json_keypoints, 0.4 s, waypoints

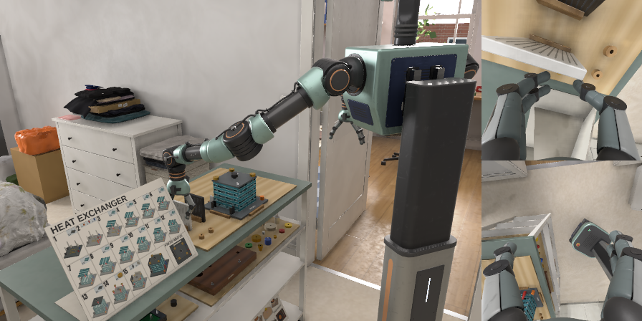R 583 -168 226, -1 -1 -100, -83 -56 1, 126, tips 0 -80 143, 12 78 144, -12 79 144. L 361 680 92, 0 0 -100, -62 -78 0, 34, tips 0 26 146, 12 -25 147, -12 -25 146. Base. Camera -940 847 759, 90 -28 -33, -31 -95 -3
{"right": {"points": [583.9, -167.3, 346.4, 643.6, -127.1, 225.8, 522.5, -208.8, 227.1], "thumb": [0.0, -79.9, 142.7], "index": [11.5, 78.5, 143.9], "middle": [-11.5, 78.8, 143.9]}, "left": {"points": [361.3, 679.8, 211.9, 344.0, 658.2, 92.0, 377.8, 700.9, 91.8], "thumb": [0.0, 26.3, 145.7], "index": [11.5, -25.3, 146.7], "middle": [-11.5, -25.1, 146.3]}, "base": [0.0, 0.0, 0.000]}

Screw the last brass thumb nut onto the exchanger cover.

{"right": {"points": [583.8, -167.7, 346.5, 643.5, -127.3, 225.9, 522.3, -209.0, 227.1], "thumb": [0.0, -79.0, 143.0], "index": [11.5, 78.8, 143.7], "middle": [-11.5, 79.1, 143.7]}, "left": {"points": [361.9, 678.9, 146.4, 344.5, 657.7, 26.4, 378.4, 700.5, 26.4], "thumb": [0.0, 27.0, 145.6], "index": [11.5, -25.8, 146.6], "middle": [-11.5, -24.8, 147.0]}, "base": [-0.1, 0.0, 0.000]}
